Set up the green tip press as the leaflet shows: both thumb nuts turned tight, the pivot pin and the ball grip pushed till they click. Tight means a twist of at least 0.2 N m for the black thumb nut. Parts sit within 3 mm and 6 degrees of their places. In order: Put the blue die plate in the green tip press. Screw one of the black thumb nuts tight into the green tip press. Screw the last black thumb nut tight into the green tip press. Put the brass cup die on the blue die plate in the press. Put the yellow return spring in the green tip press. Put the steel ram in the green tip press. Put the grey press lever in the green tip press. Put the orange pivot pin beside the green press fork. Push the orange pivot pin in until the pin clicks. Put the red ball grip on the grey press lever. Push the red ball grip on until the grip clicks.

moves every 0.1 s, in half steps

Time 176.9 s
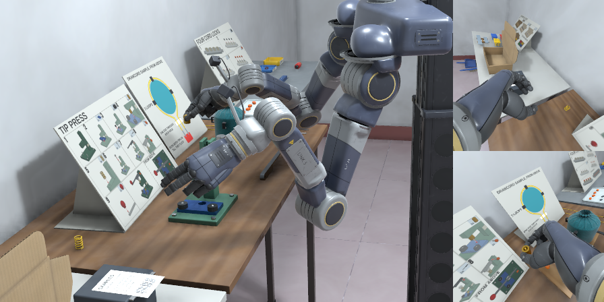C519 R462637719423563487484500599006t517531624i517559625m507545563r490543556l478542551e550646748 L465625563432562539549500587033t515477625i524429626m506429625r490460566l479461559e544659599

B498505497
B495515492
B491525487
R505496491502500501500 B487534482
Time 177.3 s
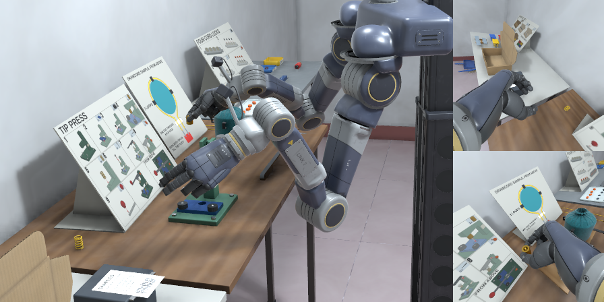C519 R465638718423563489486500599006t517531624i517560625m507545563r490543556l478542551e554646743 L465625561433562540551500586033t515477625i524429626m506429625r490460566l479461559e544659594

B484543478
B482551474
B480556471
B479559469
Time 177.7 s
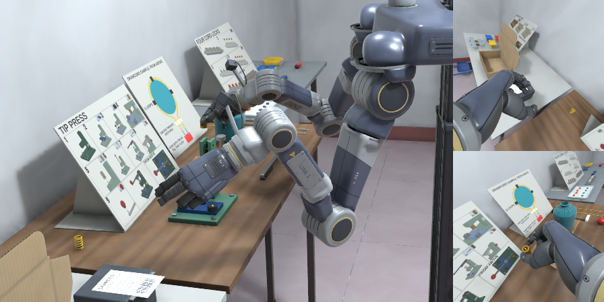C519 R477637704422563495494500600006t517531624i517560625m507545563r490543556l478542551e567647724 L464625548436562545558500582033t515477625i524429626m506429625r490460566l479461559e545659576

B479561468
B479562468
B479560469
B480557470
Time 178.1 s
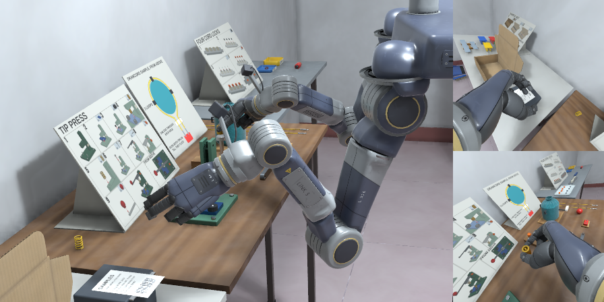C519 R488637688422563503503500600006t517531624i517560625m507545563r490543556l478542551e580647699 L460625534441562552565500576033t515477625i524429626m506429625r490460566l479461559e544659553

R502498501 B482552473
B484545476
B486537480
B489529485
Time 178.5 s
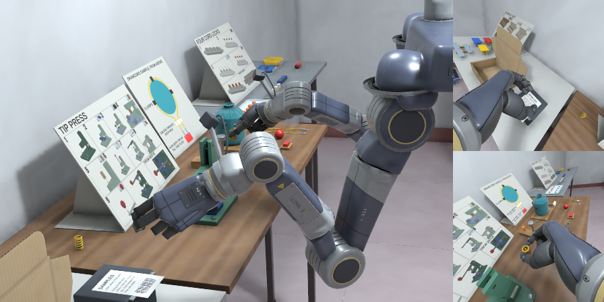C519 R496637674423563509511499599006t517531624i517559625m507545563r490543556l478542551e589646679 L457626523445562556571500570033t515477625i524429626m506429625r490460566l479461559e542659537

B493519491
B497508496
hold
hold
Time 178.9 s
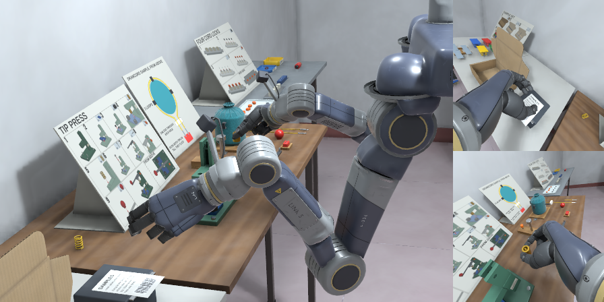C519 R498637671423563510513500599006t517531624i517560625m507545563r490543556l478542551e591647674 L456625520446562557572500569033t515477625i524429626m506429625r490460566l479461559e541659532

hold
hold
hold
hold
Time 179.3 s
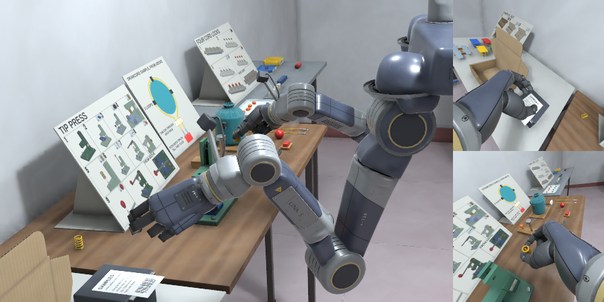C519 R498637671423563510513500599006t517531624i517560625m507545563r490543556l478542551e591646674 L456625521446562557572500569033t515477625i524429626m506429625r490460566l479461559e541659532

hold
hold
R497486479500504500500
R490472453500506500500
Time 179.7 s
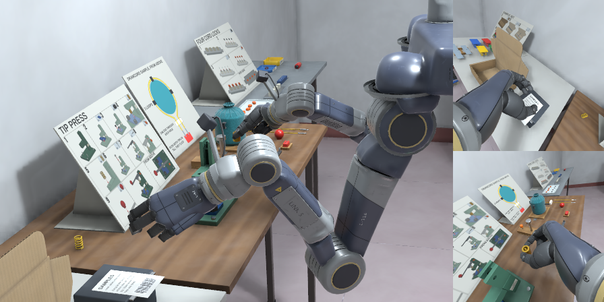C519 R498637671423563510513500599006t517531624i517560625m507545563r490543556l478542551e588646674 L456625521446562557572500569033t515477625i524429626m506429625r490460566l479461559e541659532

R481460429500508500500
R475454417502512501500
R478460427502512501500e418508411
R483472442500510500500e454544374
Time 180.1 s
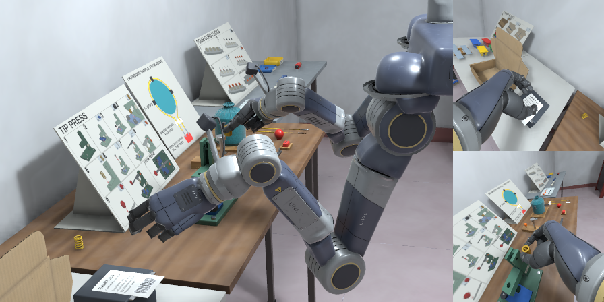C519 R492627654423562517521499598006t516531624i517560625m507545563r490543556l478542551e568643663 L456625521446562557572500569033t515477625i524429626m506429625r490460566l479461559e541659532

R490482450501508498500e473540376
R488496449502510501500e482524394
R479526441502514501500e490516406
R473558444502516501500e506518417
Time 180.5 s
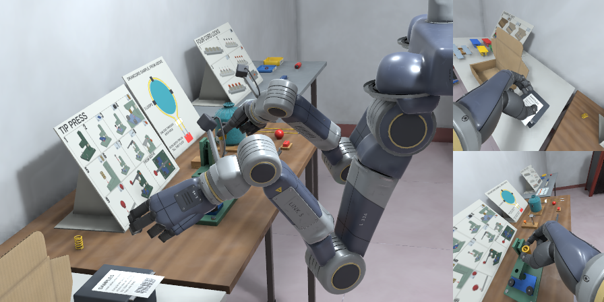C519 R490626644425562522528499596006t516531624i517560625m507545563r490543556l478542551e563649638 L456625521446562557572500569033t515477625i524429626m506429625r490460566l479461559e541659532

R478584467502514501500e528526435
R486598489502512501500e536528463
R490602500500512500500e531520484
R492596501500510500500
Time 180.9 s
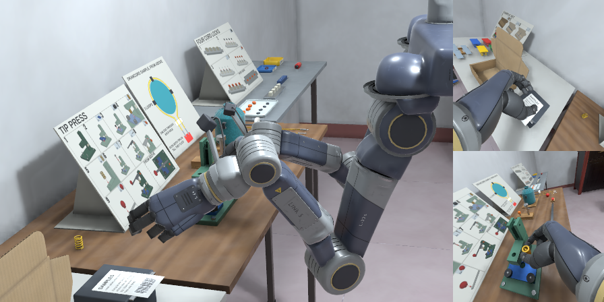C519 R484648638429562532540498592006t516531624i517560625m507545563r490543556l478542551e570654629 L456625521446562557572500569033t515477625i524429626m506429625r490460566l479461559e541659532

R491584498500508500500
R494566498500506500500
R497544500500504500500
R500524500
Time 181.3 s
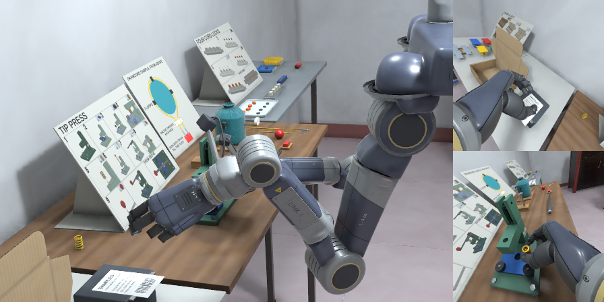C519 R482663638430562536544497590006t516531624i517560625m507545563r490543556l478542551e572655628 L456625521446562557572500569033t515477625i524429626m506429625r490460566l479461559e541659532

R500510500
Rt503517495
hold
hold
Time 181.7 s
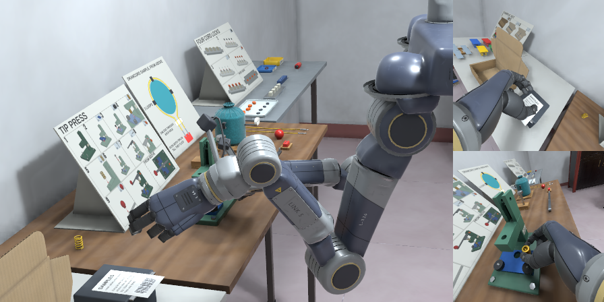C519 R482665638430562536544497590006t517531624i517560625m507545563r490543556l478542551e572656628 L456625521446562557572500569033t515477625i524429626m506429625r490460566l479461559e541659532

hold
R497498503
R492500504
R486504507500502500500
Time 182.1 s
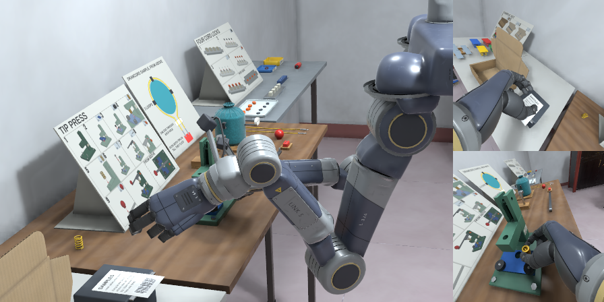C519 R481665639430562536544497590006t517531624i517560625m507545563r490543556l478542551e571655628 L456625521446562557572500569033t515477625i524429626m506429625r490460566l479461559e541659532

R484504507
R481502507
R481502507
R484500507
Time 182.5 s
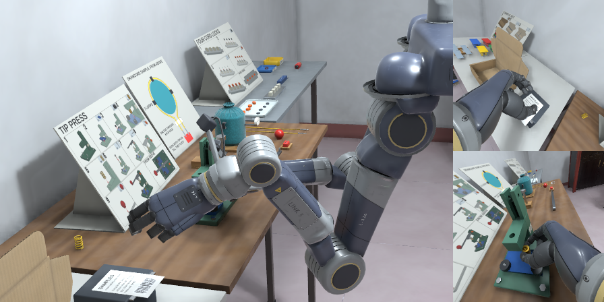C519 R476666640431562537545497589006t517531624i517560625m507545563r490543556l478542551e568653627 L456625521446562557572500569033t515477625i524429626m506429625r490460566l479461559e541659532

R488500505
R492500504
R495498503
hold
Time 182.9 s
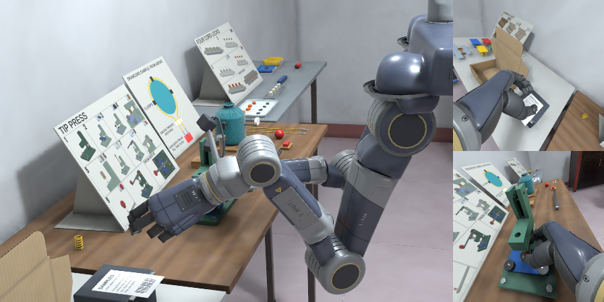C519 R474666641431562537545497589006t517531624i517560625m507545563r490543556l478542551e566652627 L456625521446562557572500569033t515477625i524429626m506429625r490460566l479461559e541659532

hold
hold
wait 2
R503502500
R503504500
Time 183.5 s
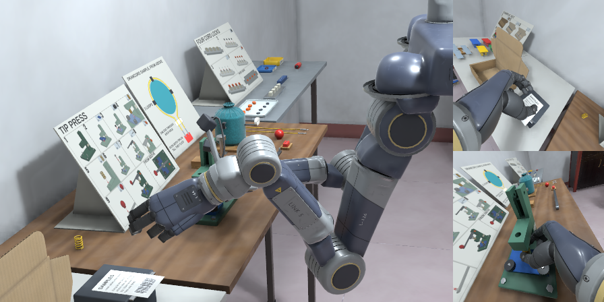C519 R474667641431562537545497589006t517531624i517560625m507545563r490543556l478542551e566652627 L456625521446562557572500569033t515477625i524429626m506429625r490460566l479461559e541659532

R504506501
R504506501
R502508501
R502508501
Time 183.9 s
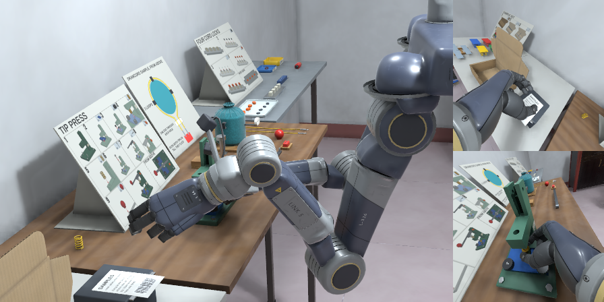C519 R474669641431562537545497589007t517531624i517559625m507545563r490543556l478542551e567652627 L456625521446562557572500569033t515477625i524429626m506429625r490460566l479461559e541659532

R502506501
R502504501t501516495i502483494
R503504500
hold
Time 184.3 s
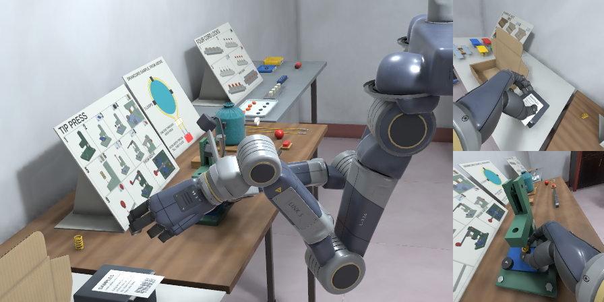C519 R474670641431562537545497589006t518531624i517560626m507545562r490543556l478542551e567652627 L456625521446562557572500569033t515477625i524429626m506429625r490460566l479461559e541659532

hold
hold
Rt500508498i501491497
Rt499500500i500499500
Rt500498500i500501500
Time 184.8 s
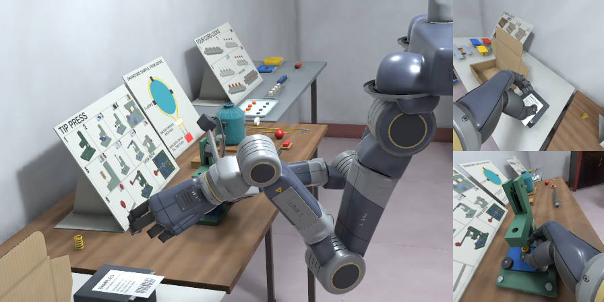C519 R474670641431562537545497589007t518530624i517560626m507545562r490543556l478542551e567652627 L456625521446562557572500569033t515477625i524429626m506429625r490460566l479461559e541659532

Rt500497500i500503500
Rt500496500i500503500
Rt498493500i499508500m500499503r500499502l500499501
Rt497492500m500499507r500500504l501497503
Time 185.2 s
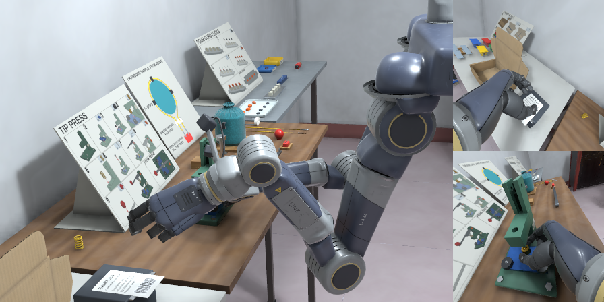C519 R474670641431562537545497589013t519527624i517565626m507544563r490543556l478542551e567652627 L456625521446562557572500569033t515477625i524429626m506429625r490460566l479461559e541659532

Rt496493500m500498507r500499505l500499504
R502500501t495495500m500500506r500499503l500499503
Rt494496500i499500499m500500505r500497504l500501504
R507498498r500498504l501499504
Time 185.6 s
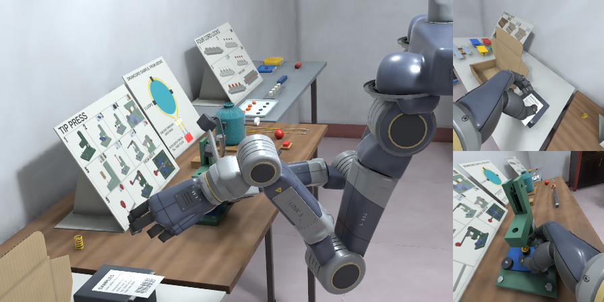C519 R474670641431562537545497589019t518522624i516570626m507543571r490541562l478540555e567652627 L456625521446562557572500569033t515477625i524429626m506429625r490460566l479461559e541659532

R515494494t494497500l501499504
R526488490t494498500m500500501r500500502
R533480488r500500502
R534474487t500502500
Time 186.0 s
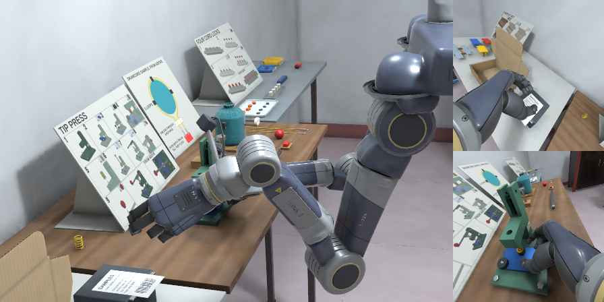C519 R479667639431562537545497589022t511519624i515570625m507543573r490540565l479539559e570654627 L456625521446562557572500569033t515477625i524429626m506429625r490460566l479461559e541659532

R533470488t503504500m500501501
R529470493t504504500
R525472495t503503500
R519480495
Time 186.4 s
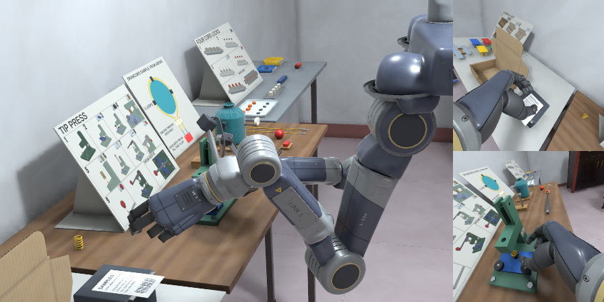C519 R485661637431562537545497589019t515523624i515570625m507544574r490540566l479539559e572656627 L456625521446562557572500569033t515477625i524429626m506429625r490460566l479461559e541659532

R514486496
R508492499
R504496501
hold
hold
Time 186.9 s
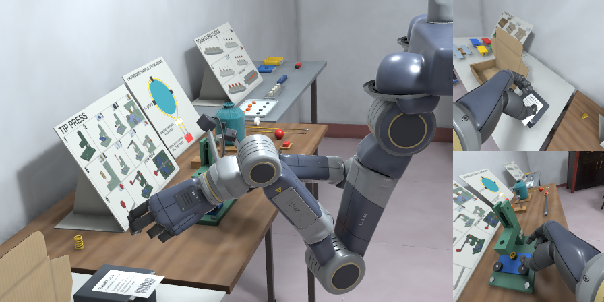C519 R486659636431562537545497589018t515524624i515570625m507544574r490540566l479539559e573656627 L456625521446562557572500569033t515477625i524429626m506429625r490460566l479461559e541659532

Lt500501500i500498500
Lt500509501i499490502m500508496
Lt500521501i496478501m499524477
Lt500529499i494474499m500525462
Lt500527497i493476496m500516461
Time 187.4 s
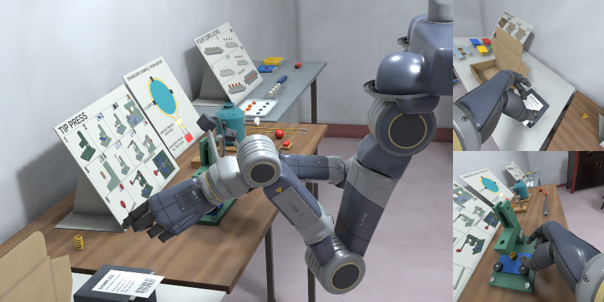C519 R486659636431562537545497589018t515524624i515570625m507544574r490540566l479539559e573656627 L456625521446562557572500569051t515495626i520408627m505452603r490460566l479461559e541659532

Li495486497m501505475
Lm501502489
Lm500501494
Lm500500496
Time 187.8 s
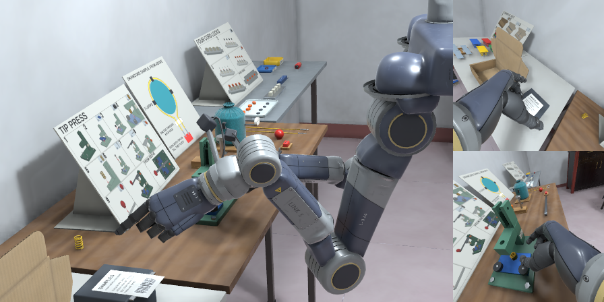C519 R486659636431562537545497589018t515524624i515570625m507544574r490540566l479539559e573656627 L456625521446562557572500569072t515512623i515394624m506457577r490460566l479461559e541659532

hold
R506496508499498502500 L499502507t500488502i500505502
R518488525499490502500 L486512523500502500500t500482502i500511502
R530480548500480500500 L471522544500504500500t500484501i500511501
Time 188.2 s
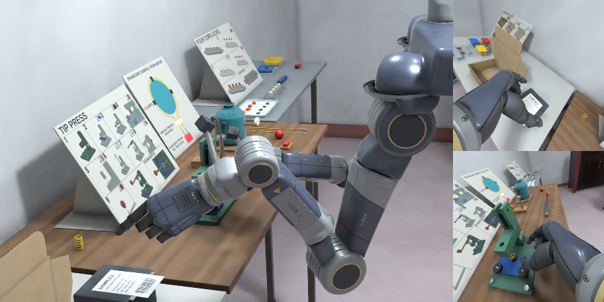C519 R488658638429562534542498591018t515524624i515570625m507544574r490540566l479539559e576657628 L454627522446562557573500569060t515503624i515400625m506457575r490460566l479461559e542659533

R541472570500474500500 L459532562500506500500t500489500i500512500
R549466582499470502500 L453540573498508499500t500489500i500510500
R551464586499468502500 L450542576497508500500t500493500i500512500
R549464585499468502500 L449542574499506502500t500495500i500502500
